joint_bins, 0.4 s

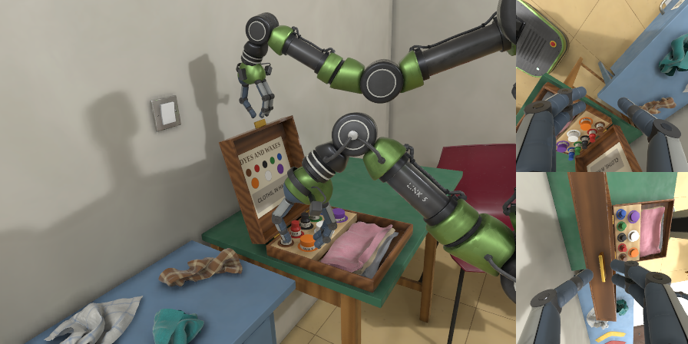R joints -20 63 60 -11 -92 -163, 748 -2 1156, -12 0 -99, -99 2 12, 25, tips 0 -21 145, 12 20 146, -12 21 146. L joints 8 -11 143 -16 -86 -156, 421 296 981, 17 -1 -98, 80 59 13, 45, tips 0 31 146, 12 -30 147, -12 -30 147. Torso joints 624. Base. Camera 74 821 1357, 61 -72 -34, -78 -62 -10

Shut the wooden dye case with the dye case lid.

128 122 132 130 131 129 36 128 129 129 128 126 129 128 126 129 128 128 128 128 128 128 91 128 128 128 128 128 128 128 128 128 128 128 128 128
